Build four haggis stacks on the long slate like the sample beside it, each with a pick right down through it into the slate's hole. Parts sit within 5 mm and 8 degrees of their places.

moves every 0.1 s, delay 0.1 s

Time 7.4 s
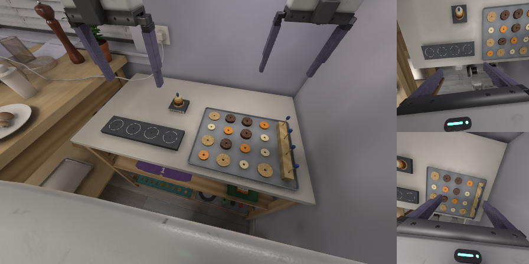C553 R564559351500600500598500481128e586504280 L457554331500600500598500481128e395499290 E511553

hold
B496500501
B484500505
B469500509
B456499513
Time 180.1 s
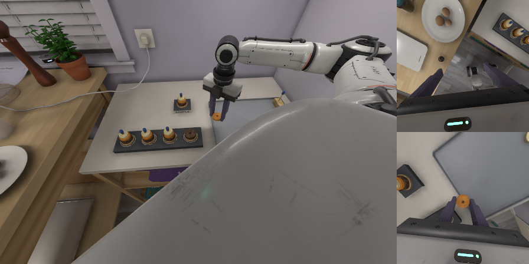C553 R516612352500600500582500443041e589543334 L395554257500600500574500568128e390499183 E458553

R456499476
R461501478
R467503482
R477505487
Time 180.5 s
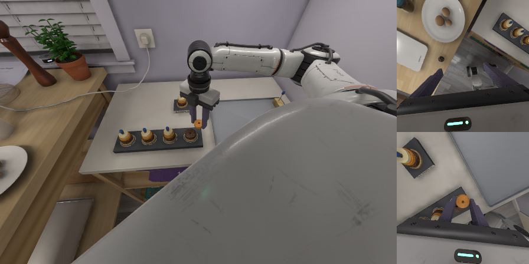C553 R497611342500600500582500443041e572549341 L395554257500600500574500568128e390499183 E458553

R485506492
R493504496
hold
hold
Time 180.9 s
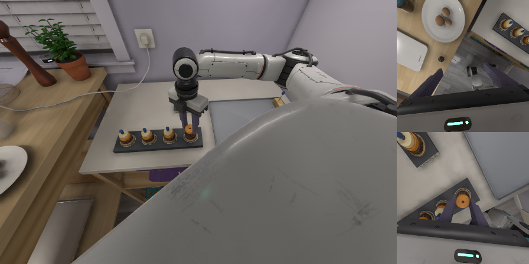C553 R490613338500600500582500443041e565552342 L395554257500600500574500568128e390499183 E458553

hold
hold
R500505500
R500510500
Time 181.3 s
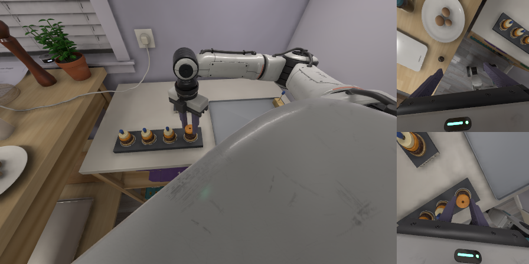C553 R490613338500600500582500443041e565552342 L395554257500600500574500568128e390499183 E458553

R500510500
R500508500
R500505500
R500503500500500500509
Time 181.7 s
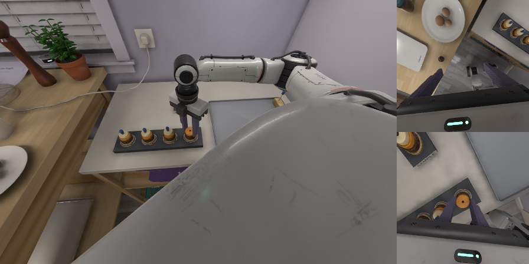C553 R490618338500600500582500443041e565554342 L395554257500600500574500568128e390499183 E458553

hold
hold
hold
hold
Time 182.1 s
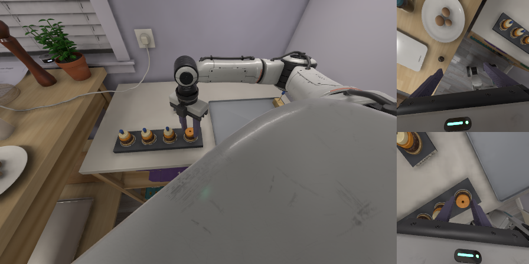C553 R490618338500600500582500443050e565554342 L395554257500600500574500568128e390499183 E458553

hold
R500490500
R504480501e503488502
R519479507
R535484512500500500495
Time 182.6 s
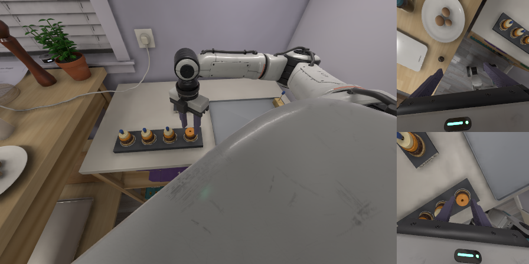C553 R492612338500600500582500443050e566552342 L395554257500600500574500568128e390499183 E458553

R545491516
R549498517
R549503517
R550505518
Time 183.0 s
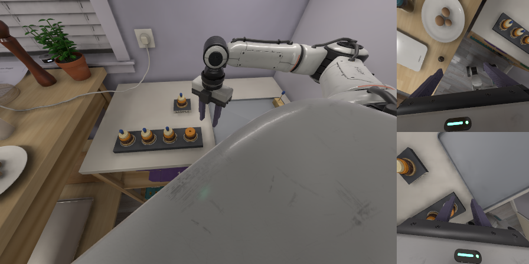C553 R512609345499600500582500443045e584545336 L395554257500600500574500568128e390499183 E458553

R550506518
R550506518
R550505518
R550505517
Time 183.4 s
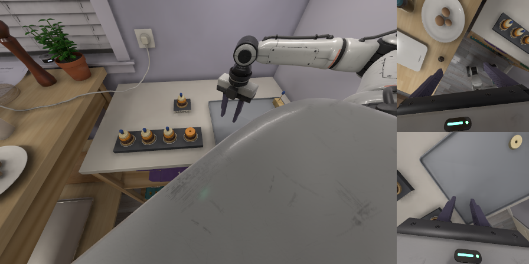C553 R534612354499600500582500443045e601536325 L395554257500600500574500568128e390499183 E458553

R550506517
R549506518
R549506518e512491482
R550506518
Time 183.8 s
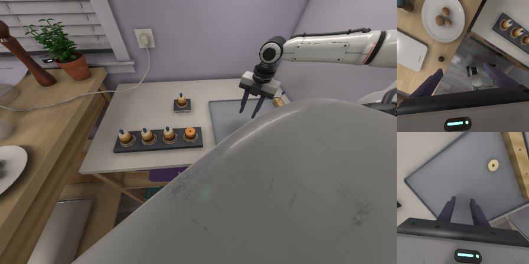C553 R556614362500600500582500443045e610528314 L395554257500600500574500568128e390499183 E458553

R549506518
R549507517
R544508515
R537509513
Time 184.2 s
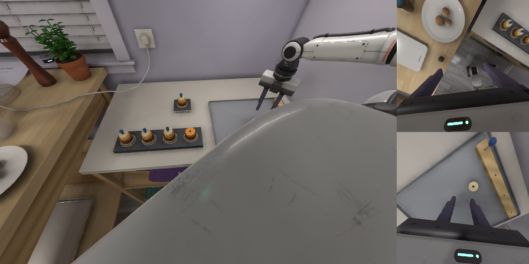C553 R578618369499600499582500443045e613525309 L395554257500600500574500568128e390499183 E458553

R525509509
R515509506
R507505503
R502501501
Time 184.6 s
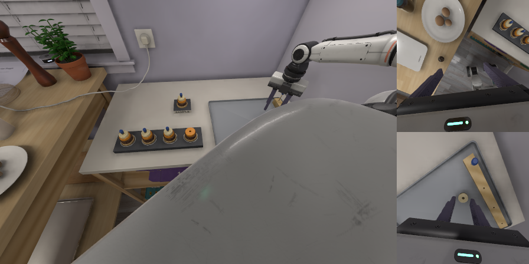C553 R588621373499600500582500443045e613525308 L395554257500600500574500568128e390499183 E458553

R500500500
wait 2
R500506500
R500512500
R500513500
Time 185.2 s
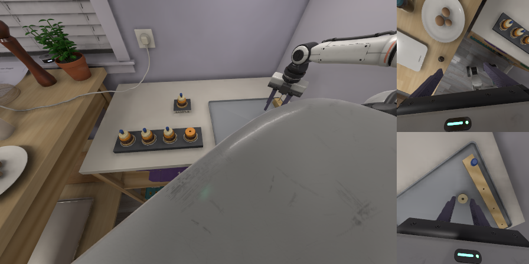C553 R588623373500600500582500443045e613525309 L395554257500600500574500568128e390499183 E458553

R500512500
R499509500
R499507500
hold
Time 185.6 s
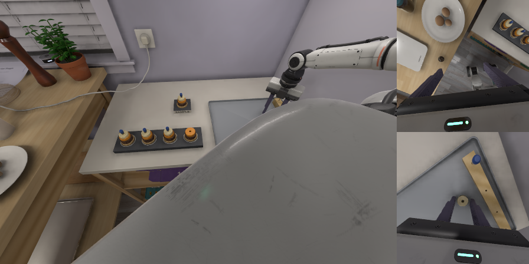C553 R588628373500600500582500443045e612527311 L395554257500600500574500568128e390499183 E458553

hold
R501500500500500500487
hold
R500500500
